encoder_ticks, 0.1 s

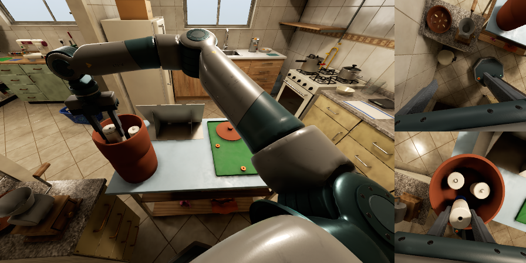R joints 107 7 -99 81 -72 86 88, 617 55 322, 0 0 -100, -27 -96 0, 52. L joints 13 122 9 114 128 -96 25, 366 484 500, 0 0 -100, 0 -100 0, 128. Torso joints 818. Base. Head -31 43. Camera 126 -39 688, 63 -38 -68, -51 -86 0
3266,2126,925,2971,1226,3030,3050,52,2196,3437,2148,3350,3506,957,2336,128,818,0,0,2048,1698,2538

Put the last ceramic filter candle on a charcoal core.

3250,2128,916,2979,1212,3015,3054,42,2195,3437,2149,3349,3506,958,2336,128,818,0,0,2048,1698,2538
